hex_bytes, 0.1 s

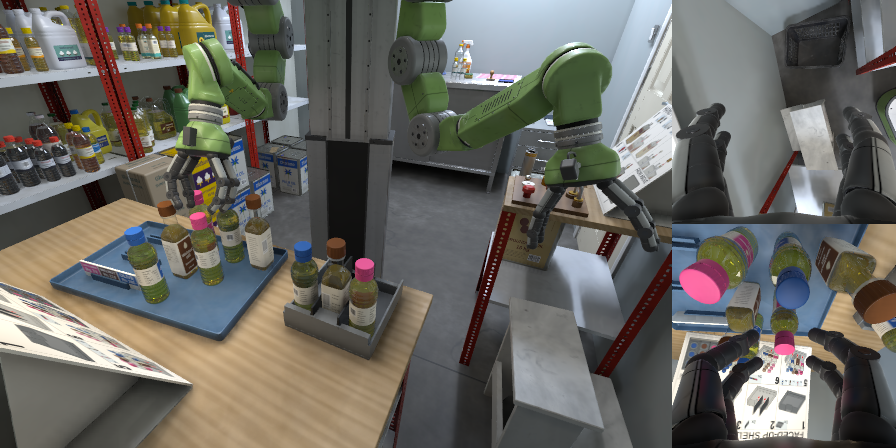R -259 294 564, -11 90 -41, 97 1 -24, 54, tips 18 -35 146, 18 35 147, -18 34 147, -18 -35 146. L 399 299 444, 19 91 -38, -68 40 61, 126, tips 18 74 147, 18 -74 147, -18 -74 147, -18 74 147. Base. Camera 472, 0 52 86, 100 1 0

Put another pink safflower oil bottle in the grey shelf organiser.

80080080080080080093780080E8008008008008007F3802800800800800800800800800800000800800800800800800800800800800800800800800800
